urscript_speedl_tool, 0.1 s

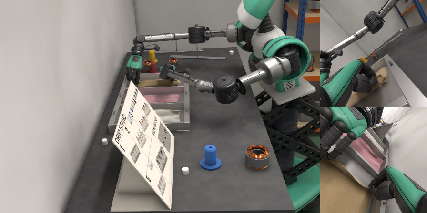R -183 802 1827, -18 98 -6, -6 -7 -100, 0, tips 15 40 124, 21 51 126, 3 49 125, -13 47 122, -28 48 109. L 3 809 1828, 2 89 45, -5 45 -89, 0, tips 16 -49 121, 19 -62 126, 3 -56 125, -13 -52 122, -28 -54 109. Base. Camera 845, -3 46 89, 100 7 0

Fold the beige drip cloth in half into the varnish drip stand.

speedl(in_tool([-0.001, 0.018, 0.016, 0.00, 0.00, 0.00]), a=5) # right
rq_move(255) # right
set_thumb([0.000, 0.000, 0.000]) # right
set_index([0.000, 0.000, 0.000]) # right
set_middle([0.000, 0.000, 0.000]) # right
set_ring([0.000, 0.000, 0.000]) # right
set_little([0.000, 0.000, 0.000]) # right
speedl(in_tool([0.001, 0.014, -0.006, 0.00, 0.00, 0.00]), a=5) # left
rq_move(255) # left
set_thumb([0.000, 0.000, 0.000]) # left
set_index([0.000, 0.000, 0.000]) # left
set_middle([0.000, 0.000, 0.000]) # left
set_ring([0.000, 0.000, 0.000]) # left
set_little([0.000, 0.000, 0.000]) # left
set_base([0.000, 0.000, 0.00])
